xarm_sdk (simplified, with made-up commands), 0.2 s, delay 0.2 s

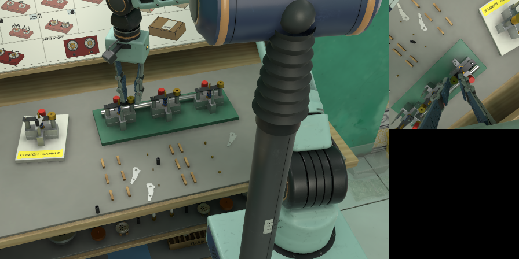R 552 247 105, 0 1 -100, 42 91 0, 25. Camera -565 379 979, 72 -20 -66, -24 -97 2
arm.set_servo_cartesian([551.8, 247.3, 104.9, 179.7, -0.2, 155.3])
arm.set_gripper_position(154)

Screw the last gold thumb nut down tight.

arm.set_servo_cartesian([551.7, 247.7, 104.8, 180.1, 0.0, 124.9])
arm.set_gripper_position(86)
